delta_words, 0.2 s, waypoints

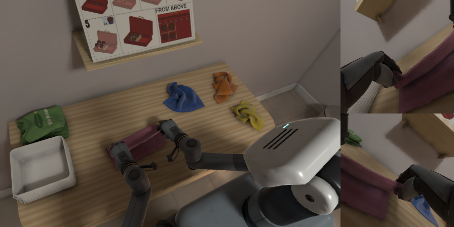R 48 918 553, -29 86 42, -47 -51 72, 0, tips 15 45 121, 24 56 124, 6 56 124, -13 51 121. L -130 918 441, -29 86 42, 48 51 -72, 0, tips 16 -44 121, 24 -57 124, 6 -57 125, -13 -52 121. Base. Camera 1757, 8 81 58, 100 -10 0

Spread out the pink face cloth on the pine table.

R right 5 down 13 near 9 tipaway 1 tipleft 1t507528484i498480491m500490495r500500500 L right 6 down 13 near 10 tipaway 2 tipleft 1t506471484i498518492m500512495r500500500 B500500500
